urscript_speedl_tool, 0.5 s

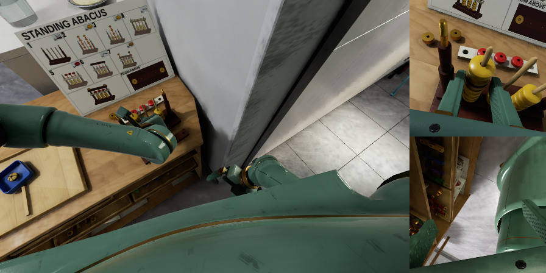R 63 647 119, -57 82 -6, 75 48 -46, 110. L -219 485 295, -52 58 63, 77 0 63, 31. Camera 1323, 0 89 45, 100 0 0

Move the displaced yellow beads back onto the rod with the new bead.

speedl(in_tool([0.000, 0.000, 0.000, 0.00, 0.00, 0.00]), a=5) # right
rq_move(0) # right
speedl(in_tool([0.002, 0.000, 0.003, 0.00, 0.00, 0.00]), a=5) # left
rq_move(204) # left
